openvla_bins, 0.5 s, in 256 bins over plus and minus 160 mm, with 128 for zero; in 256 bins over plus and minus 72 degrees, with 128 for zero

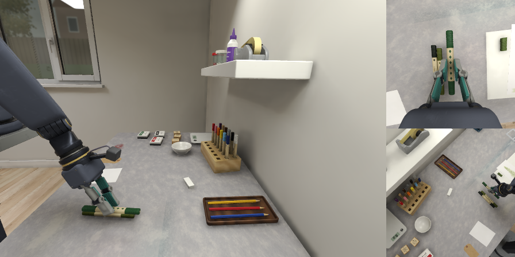R -211 194 441, 41 88 25, -7 31 -95, 15. Camera 388, 2 -95 -30

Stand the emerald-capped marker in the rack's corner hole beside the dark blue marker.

161 97 150 152 172 129 0
